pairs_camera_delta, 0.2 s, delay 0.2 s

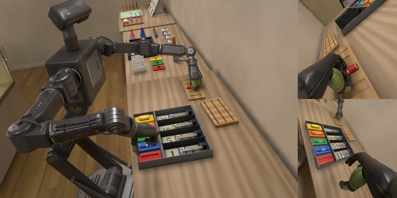R -13 178 954, 13 84 53, 73 -44 53, 59, tips 15 10 124, 24 84 125, 7 84 126, -10 40 66, -21 39 59. L 277 -70 1621, 12 84 53, -8 -52 85, 15, tips 17 -26 106, 17 -68 108, 6 -44 74, -10 -40 66, -22 -39 59. Base. Camera 847, -12 -84 -53

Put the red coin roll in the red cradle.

R: grip=-1 thumb thumb_x=+0 thumb_y=+0 thumb_z=+0 index index_x=+0 index_y=+0 index_z=+0 middle middle_x=+0 middle_y=+0 middle_z=+0 ring ring_x=+0 ring_y=+0 ring_z=+0 little little_x=+0 little_y=+0 little_z=+0 | L: position x=+0 y=-1 z=+0 grip=-7 thumb thumb_x=+1 thumb_y=-5 thumb_z=+0 index index_x=+0 index_y=+7 index_z=+0 middle middle_x=+0 middle_y=+0 middle_z=+0 ring ring_x=+0 ring_y=+0 ring_z=+0 little little_x=+0 little_y=+0 little_z=+0 | base forward=+0 left=+0 turn_left=+0.0
